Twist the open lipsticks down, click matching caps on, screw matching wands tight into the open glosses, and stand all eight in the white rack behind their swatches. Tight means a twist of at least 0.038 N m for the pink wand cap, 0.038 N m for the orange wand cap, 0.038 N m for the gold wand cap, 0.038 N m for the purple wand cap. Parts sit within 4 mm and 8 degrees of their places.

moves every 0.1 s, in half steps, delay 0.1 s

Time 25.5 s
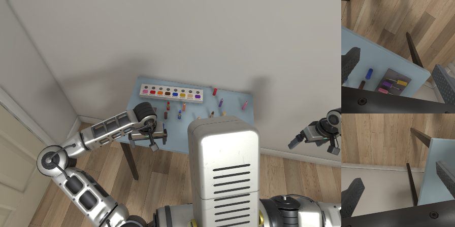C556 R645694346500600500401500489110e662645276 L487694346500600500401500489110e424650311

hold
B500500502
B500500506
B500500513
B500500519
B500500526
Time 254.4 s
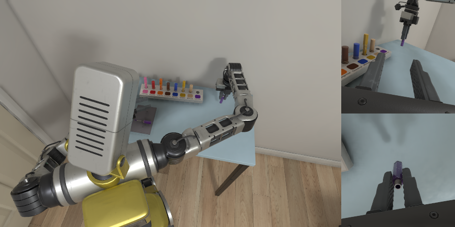C556 R581728433499600500600501494015e577668361 L483712411594500533533500406040e383719339

R425442483500406500500
R397462478500400500500
R382476475500400500500
R377482474500400500500
R375484475498400501500
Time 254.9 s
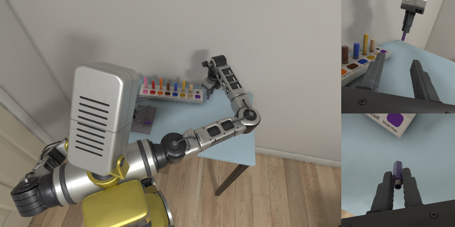C556 R557716428501600500568499573015e578667359 L483712411594500533533499406040e383719339

R375484475498400501500
R377484474499400503500e481486536 L500500500e501500502
R379484473499400503500 Le497498503
R376482476501400502500
R373486473498400501500
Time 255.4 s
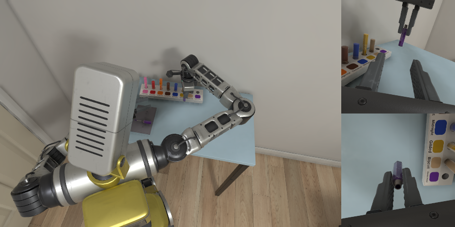C556 R524711421500600500482500598015e574664367 L483712410594500533533500406040e382719339

R373484473498402501500
R374486471500402500500
R380490471501402502500e434474562
R398496473500412500500e439478552
R420500476500428500500e450482538
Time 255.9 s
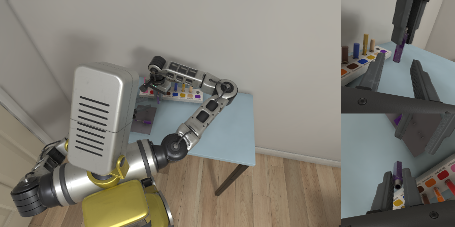C556 R491708413500600500411500546015e559658384 L483712411594500533533500406040e382718339

R442502479498454501500e461494528
R459502486499478503500e472494518
R479502494e486498509
hold
hold
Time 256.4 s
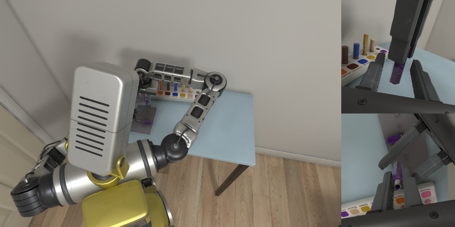C556 R480708409500600500402500518015e549656391 L483712410594500533533500406040e382718339

hold
R500500500 L500500500500500500460
hold
hold
hold
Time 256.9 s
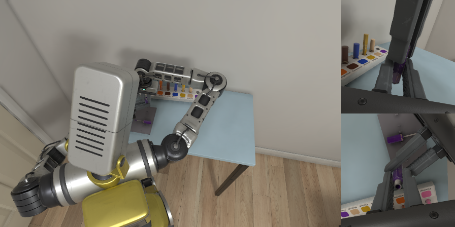C556 R480708409500600500402500519015e549656391 L483712410594500533533500406015e382718339

R500500500500500500515
hold
hold
hold
R500496500
R500480500
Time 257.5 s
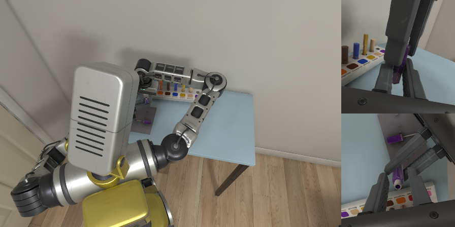C556 R480708409500600500402500519030e549656391 L483712410594500533533499406015e382718339

R500460500500504500500 L497500497
R499452498500526500500 L480500490
R501460497500552500500 L456500481
R500494494500574500500 L427500470
R501536489499588498500e504502499 L408500459
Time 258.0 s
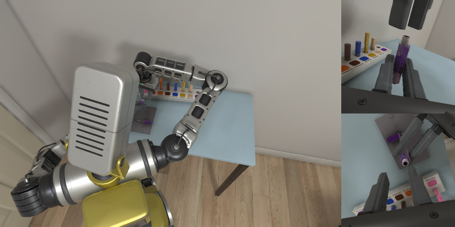C556 R480699409500600500410500543030e549653391 L476712408594500533533499406015e378719337

R501574485499592498500 L405500456
R501592485500592500500 L413500460
R503600484500592500500 L435500471
R503596484500590500500 L458500481
R502584487500580500500 L480500490
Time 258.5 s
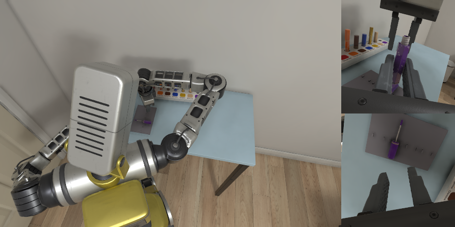C556 R480720405501600500472501596030e550658391 L455712398594500533533500406015e362719322

R501568489501566502500e499520503
R501548491503546501500
R500530494502530499500
R499516498500516500500
L498500501
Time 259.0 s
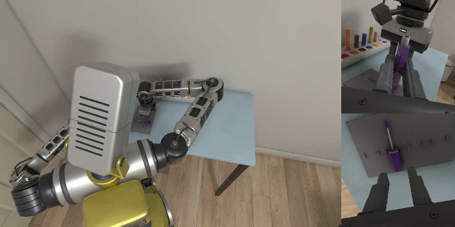C556 R480734403500600500518500598030e550663392 L453712397594500533533499406015e361719320

R502500499
hold
R500502500
R501520496500498500500
R501542491500496500500
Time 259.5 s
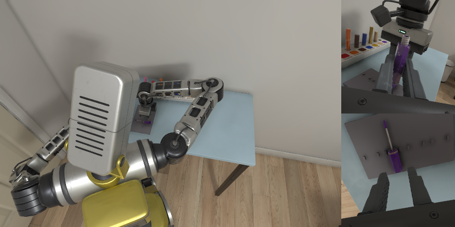C556 R480735403500600500519500598030e550664392 L453712397594500533533499406015e361719320

R502552493
R500548500
R500538500
R500526500
R500516500
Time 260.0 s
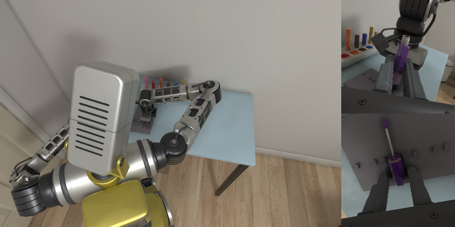C556 R481747402500600500518500598030e549669393 L453712397594500533533499406015e361719320

R500506500500500500470
R500504500
hold
hold
R501502502
R500484500498502501500
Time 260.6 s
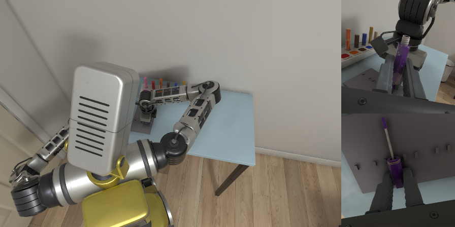C556 R481748402500600500518500598016e548669393 L453712397594500533533500406015e361719320

R498462501497510505500
R496446501494536519500
R494440502488562534500e559486457 Le498500501
R493432504480578541500e566490446 L502500499501500502500
R494424506472582543500e566494438
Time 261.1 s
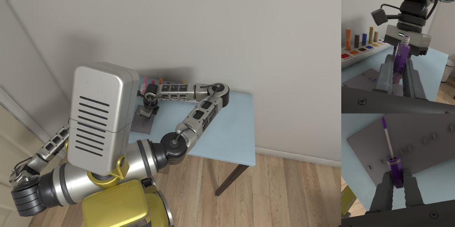C556 R480736402482598496547512587016e556667388 L453712397594500533533500406015e361719320

R494422506465580541500e560496440
R494422508459578541500 L500500500
R495424510450576540500
R497424509444572540500
R497422509439566538500
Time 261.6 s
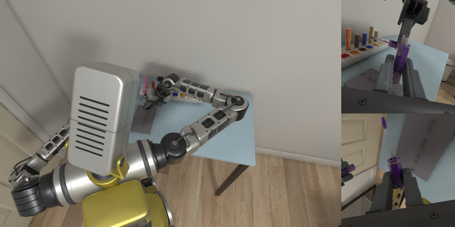C556 R478715404442581490578559523016e570666372 L453712397594500533533500406015e360719320

R496422508432560538500
R497422509428554537500
R499420509424550536500 L503500501
R499418509419542536500 L520500510
R501418508415536535500 L544500519
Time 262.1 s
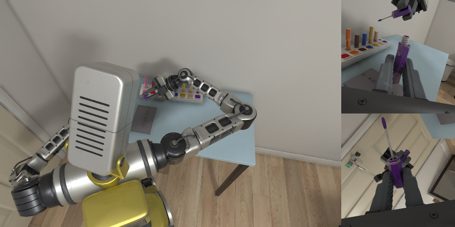C556 R478694407413547486546568443016e576667363 L454712398594500533533500406015e361719320

R503424509412528534500 L572500533
R503434509412520534500 L590500541
R503456508420514531500 L596500541500500500500
R501480504432508525500 L589500538
R501502502459504516500 L567500530
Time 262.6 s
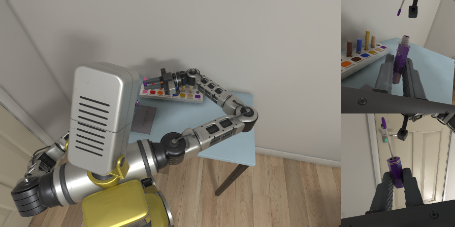C556 R479678409401507485516513402016e577668361 L475712407595500532532500405015e374719333

R501514502482500508500 L543500521
R500514500 L520500510
R499508498498500501500
hold
hold
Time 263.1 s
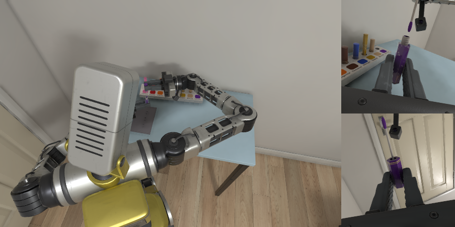C556 R479680409401499485515500401016e577668361 L483712410594500533533500406015e382718339

hold
R501502502
R501506502501500497500
R498518501
R497530499
R498546501
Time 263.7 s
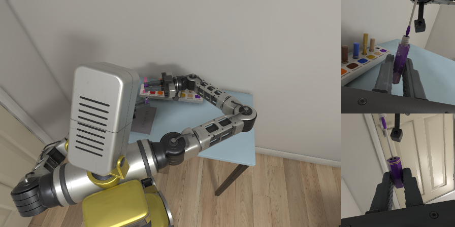C556 R479682409401500485515500401016e577668362 L483713410594501533533500406015e382718339

R498558501
R498562501
R499562503
R500554500
R499532496
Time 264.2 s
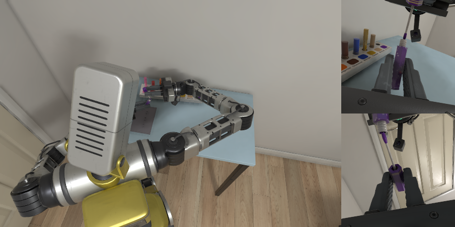C556 R478691410401498485515500401017e575670364 L483713410595503532532500405015e382718339

R503520495
R508520497
R506520500499500496500
R505520503
R503520501
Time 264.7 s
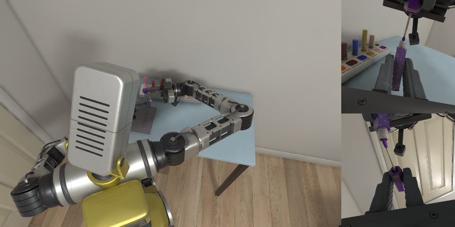C556 R478692409401499484516501401017e575670364 L483714410595503532532500405015e382718340

R502520499
R502524499
R504526499
hold
R504522499
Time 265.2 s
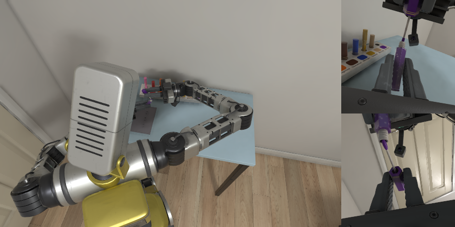C556 R478692409401499484516501401017e575670365 L483714410595503532532500405015e382718340

hold
hold
R504506501
R504494499
R504482499
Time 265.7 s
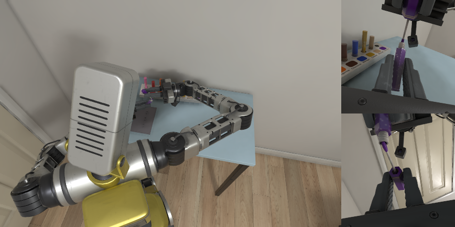C556 R478692409401499484516501401017e575670365 L483712410595502532532500405015e382717340

R504474499
R504474501498500501500 L493502504501498496500
R502474499497500505500 L496502501502500493500
R500470500498500511500 L500492500504500486500
R500464500498500518500 L499484498506500481500
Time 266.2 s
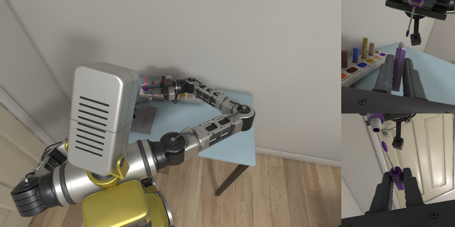C556 R478686409401498485515500401017e576669363 L483710411594496533533500405015e384720339

R503460501497500522500 L499476498509500476500
R503458501496500525500 L497470499509500472500
R500456500496500525500 L497466499509500470500
R497458499496500525500 L497466499511500469500
R500460500494500525500 L497466499511500469500
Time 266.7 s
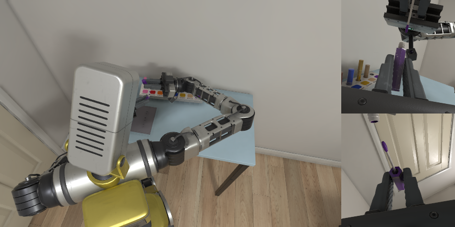C556 R478675409404477485515500401017e576669363 L482702410590470531533500405015e395728332

R500466500494500525500 L496468499511500469500
R499472498497500522500e495498510 L496470499509500472500
R499478498498500520500e495498510 L496474499507500477500
R500488500498500513500e495498510 L497482499505500484500e521502499
R498496501497500509500 L499490498503500491500e507504502
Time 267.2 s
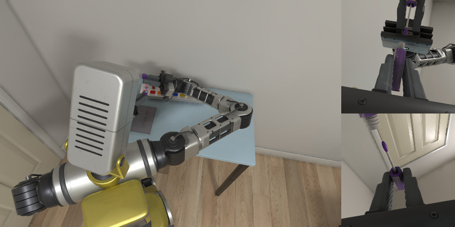C556 R478667409411457486516499401017e575669366 L481694410580446528533500405015e408730329

Le501502502
L500496500501500497500
L500500500
hold
hold
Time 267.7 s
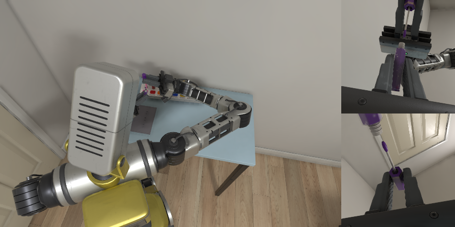C556 R478667409412455487516498401017e574670367 L481693410578443527533500406015e410731329

Le482496508
Le465490516
Le461488517
L500500500e466488518
Le466486518
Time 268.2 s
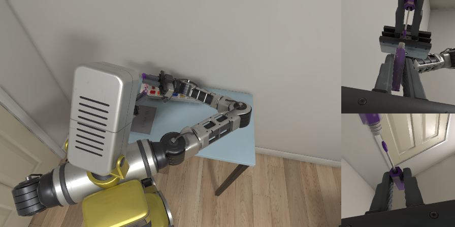C556 R478667409412455487516498401017e574669367 L481694410578443527533500406015e404729331

R500498500 L500496500499500498500
R500492500501500502500 L503492501502500493500
R503490501 L504490501502500489500
R503492501501500502500 L504488501504500486500
R501494502 L503490501504500488500
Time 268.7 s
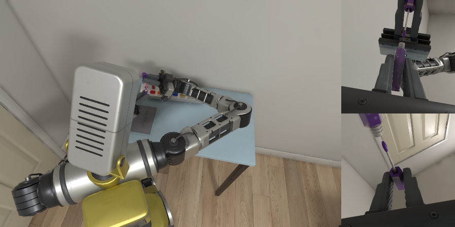C556 R478665409412454487516499401017e574669367 L482692410574439526533499406015e403728334

R500496500501500502500 L503490501504500492500
L500496500501500496500
L500498500
hold
hold
hold
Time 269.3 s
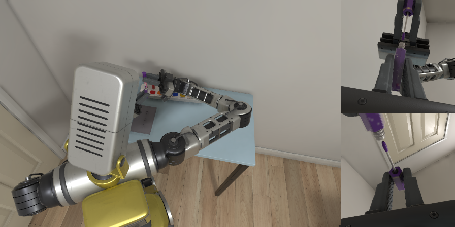C556 R478665409413453487516499401017e574669367 L482690410571434525533499405015e407728334

R500502500
hold
R501504502
R501508502
R500512500
R500512500
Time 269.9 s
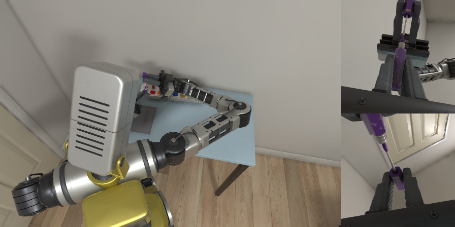C556 R479666409413453487516499401017e574670367 L482690410571434525533499405015e407728334

R500512500
R500512500
R500512500
R500508500
hold
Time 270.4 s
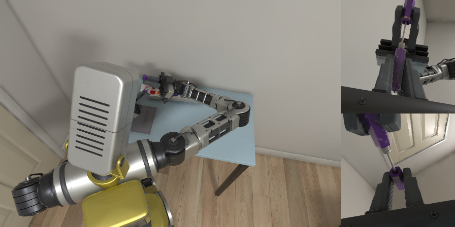C556 R479669409413453487516499401017e573670368 L482690410571434525533499405015e407728334

hold
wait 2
R500504500
R500522500
R500540500
R501542502
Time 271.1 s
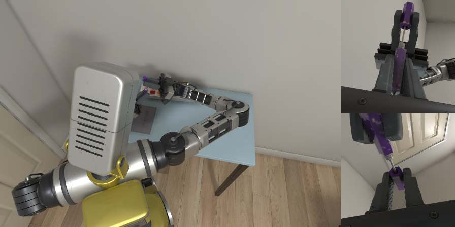C556 R479672409413453487516499401017e573671368 L482690410571434525533499405015e407728334

R499534504
R498518501
R499508496
R501502496
R504502499
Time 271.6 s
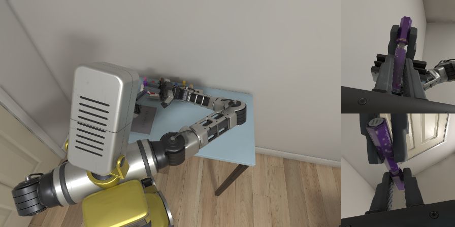C556 R478679409413453487516499401017e572672370 L482690410571434525533499405015e407728334

R503500501
R501500504 L500500500
R499500503
R496502501
R498506501
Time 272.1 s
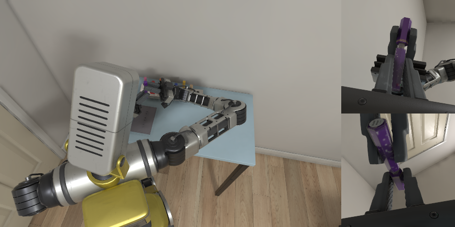C556 R479679410413453487516499401017e571672370 L482690410571434525533499406015e407728334

R500508500
R502506499
hold
hold
hold
R500500500500500500519
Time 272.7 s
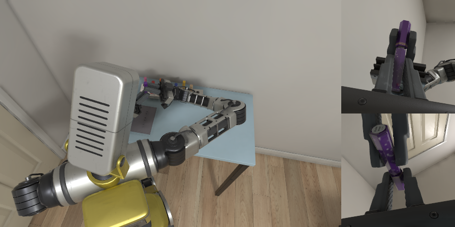C556 R479680409413453487516499401017e571673371 L482690410571434525533499405015e407728334

hold
hold
hold
R500502500502496489500
R497502499508490468500
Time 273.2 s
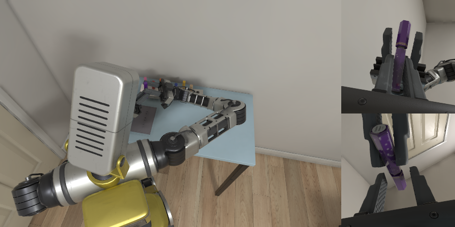C556 R479680409412454486516499401036e571673371 L482690410571434525533499405015e407728334

R499500496512478449500
R499500498517464439500
R500504500523452437500
R501504497529442442500e445464569 Le500500500
R503504495531436449500
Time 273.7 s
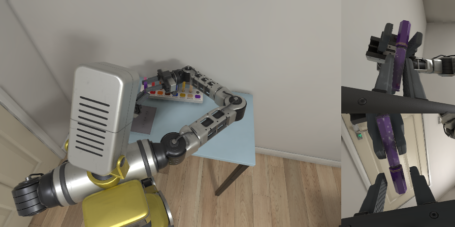C556 R479680409409497460540500408036e570668373 L482690410571434525533499406015e407728334

R503502495535432454500
R503504497538428462500
R503502497541424471500
R503502497538428481500
R503502497530440490500e429450526
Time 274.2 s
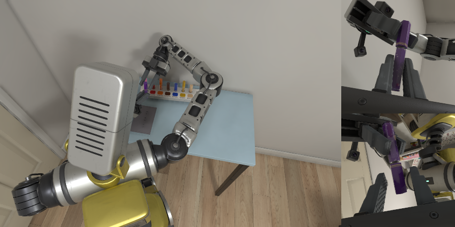C556 R480681408462550422590500456036e547657393 L482690410571434525533499406015e407728334

R504502499525450494500e439420506
R502500499526452495500e437408496
R503500501531438498500e433414489
R504502501535424503500e443432488
R505500503535416509500
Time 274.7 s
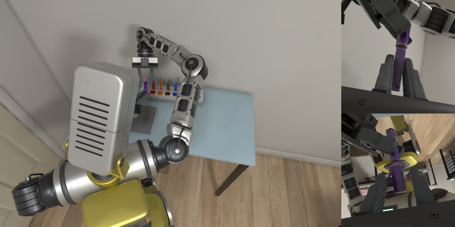C556 R480681408506572431600501509036e529638395 L482690410571434525533499405015e407728334

R503500503532414513500
R501500504529414518500
R501500502526414521500e513478483
R501500504520412523500
R499500503515412525500
